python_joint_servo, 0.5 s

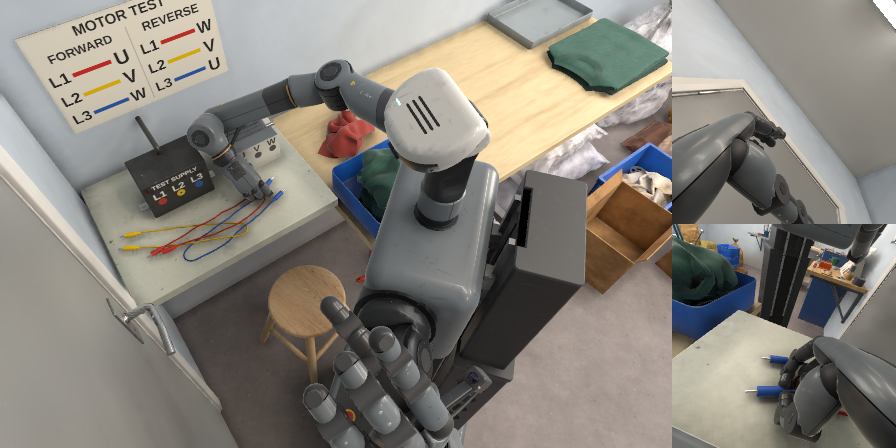R joints 68 50 -84 58 -64 101 65, 499 -235 -1, -19 -29 -94, -77 63 -4, 0, tips 17 36 107, 24 53 109, 6 44 67, -13 40 60. L joints -31 39 117 140 -83 9 -117, 92 334 683, 72 -38 58, 36 -52 -78, 96, tips 17 13 122, 29 -106 123, 6 -107 125, -18 -107 121. Torso joints 657. Base. Camera 61 448 986, 18 -53 -83, -95 -31 -1
right.servo_j([1.193, 0.878, -1.474, 1.016, -1.121, 1.769, 1.134])
right.gripper.move(0.000)
right.move_thumb(0.017, 0.036, 0.107)
right.move_index(0.024, 0.053, 0.109)
right.move_middle(0.006, 0.044, 0.067)
right.move_ring(-0.013, 0.040, 0.060)
left.servo_j([-0.540, 0.689, 2.042, 2.443, -1.455, 0.149, -2.045])
left.gripper.move(0.096)
left.move_thumb(0.017, 0.013, 0.122)
left.move_index(0.029, -0.106, 0.123)
left.move_middle(0.006, -0.107, 0.125)
left.move_ring(-0.018, -0.107, 0.121)
torso.move(0.657)
base.move(0.000, 0.000, 0.000)

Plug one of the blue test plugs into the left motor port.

right.servo_j([1.227, 0.955, -1.462, 1.185, -1.185, 1.733, 1.089])
right.move_thumb(0.018, 0.040, 0.105)
right.move_index(0.024, 0.049, 0.106)
right.move_middle(0.006, 0.045, 0.063)
right.move_ring(-0.013, 0.041, 0.057)
left.servo_j([-0.530, 0.694, 2.039, 2.442, -1.447, 0.158, -2.060])
left.move_index(0.029, -0.106, 0.124)
